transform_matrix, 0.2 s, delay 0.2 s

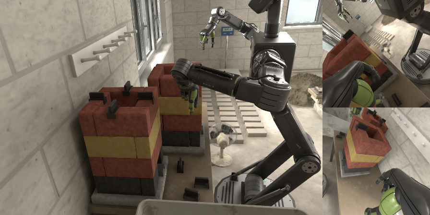R 355 -299 463, 0 0 -100, 58 81 0, 44, tips 15 6 125, 15 87 125, 6 44 74, -10 40 66, -21 39 59. L 327 376 363, 0 -1 -100, -1 100 -1, 30, tips 15 -24 125, 23 -69 125, 6 -69 125, -10 -40 66, -21 -39 59. Base. Camera 156 1264 813, 30 -85 -44, -95 -30 -7
right matrix: -0.814 0.580 0.000 0.355 0.580 0.814 -0.002 -0.299 -0.001 -0.002 -1.000 0.463; gripper: 0.044; thumb: 0.015 0.006 0.125; index: 0.015 0.087 0.125; middle: 0.006 0.044 0.074; ring: -0.010 0.040 0.066; little: -0.021 0.039 0.059
left matrix: -1.000 -0.008 0.001 0.327 -0.008 1.000 -0.010 0.376 -0.001 -0.010 -1.000 0.363; gripper: 0.030; thumb: 0.015 -0.024 0.125; index: 0.023 -0.069 0.125; middle: 0.006 -0.069 0.125; ring: -0.010 -0.040 0.066; little: -0.021 -0.039 0.059
base: 0.000 0.000 0.000

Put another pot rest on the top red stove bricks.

right matrix: -0.814 0.580 0.000 0.355 0.580 0.814 -0.001 -0.300 -0.001 -0.001 -1.000 0.462; middle: 0.006 0.044 0.075; ring: -0.010 0.040 0.065
left matrix: -0.998 0.056 0.006 0.318 0.056 0.998 0.000 0.446 -0.006 0.000 -1.000 0.290; thumb: 0.015 -0.024 0.124; ring: -0.010 -0.040 0.065
